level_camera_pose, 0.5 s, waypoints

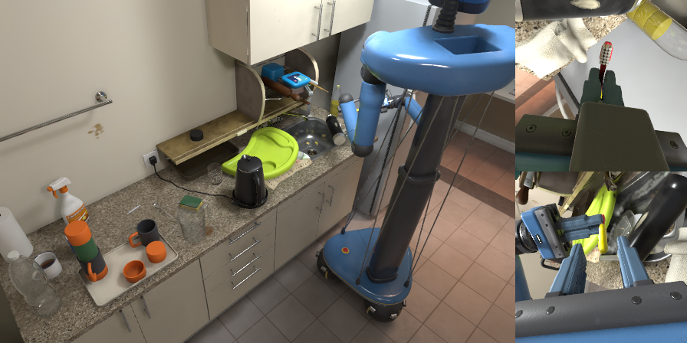R 623 1097 1849, -97 26 0, 20 74 64, 41. L 515 1120 1844, 24 72 64, -17 -62 76, 7. Base. Camera 2167, 0 65 76, 100 0 0
R656774712403526500520574564041 L629780711524572564483438576007 B500500500

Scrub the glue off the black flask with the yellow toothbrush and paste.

R642778712 L629780711524572564483438576000
